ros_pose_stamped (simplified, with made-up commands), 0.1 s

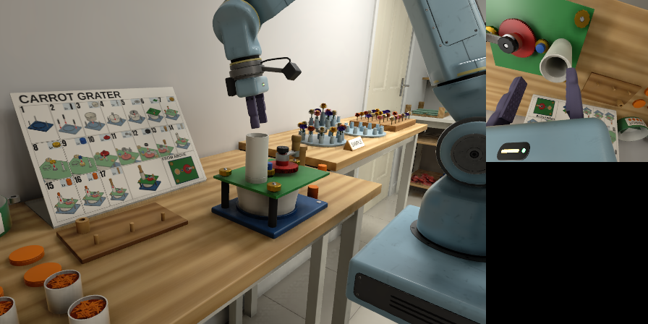R 417 180 221, -18 -9 -98, -43 90 -1, 59. Camera -3 691 328, 64 -72 -28, -75 -67 2
pose: {position: {x: 0.4172, y: 0.1800, z: 0.2214}, orientation: {x: 0.218, y: -0.971, z: 0.024, w: 0.096}}
gripper: {position: 0.0590}

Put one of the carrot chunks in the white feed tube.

pose: {position: {x: 0.4150, y: 0.1451, z: 0.2361}, orientation: {x: 0.068, y: -0.988, z: 0.007, w: 0.141}}
gripper: {position: 0.0420}
